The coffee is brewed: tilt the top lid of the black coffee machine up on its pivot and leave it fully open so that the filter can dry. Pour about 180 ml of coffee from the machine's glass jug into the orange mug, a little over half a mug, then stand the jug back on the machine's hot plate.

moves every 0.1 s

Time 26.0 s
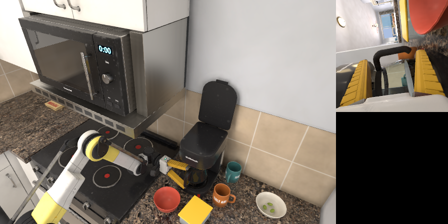C535 R524723429579500439498600497111e425653412

R506500496
R504500497
hold
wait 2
R500500500500500500460
R500500500500500500460
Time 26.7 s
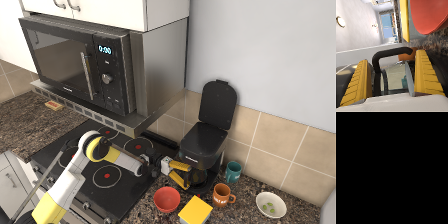C535 R526723428579500439498600497111e426653412

R500500500500500500460
hold
R500499500500500500460
R500499500500500500490
R500499500500500500490
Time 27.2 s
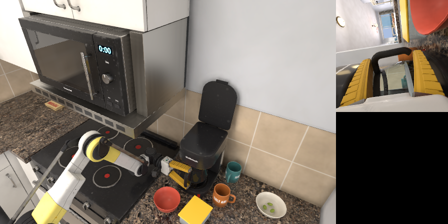C535 R526724428579500439498600497099e425653412

R500500500500500500490
hold
hold
hold
hold
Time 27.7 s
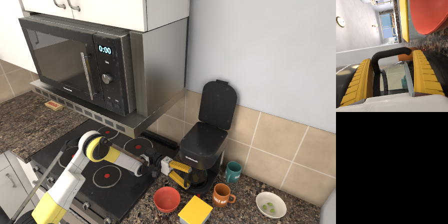C535 R526724428579500439498600497098e426653412

hold
R500498500500500500500
R500497500501500499500
R500496500
R499495499503500498500
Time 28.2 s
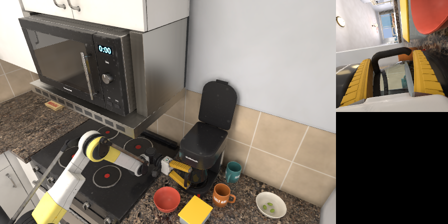C535 R526723428579500439498600497099e425652412

R499495499
R499495499503500498500
R500497500502500498500
R500497500502500498500
R499498500502500498500
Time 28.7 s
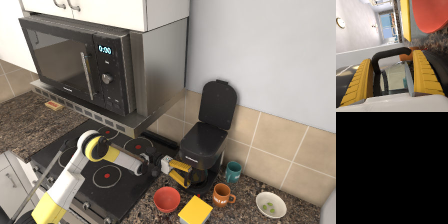C535 R526722428579500439499600499098e425651411

hold
R499498499
R499498498
R498498496
R495497493500499500500
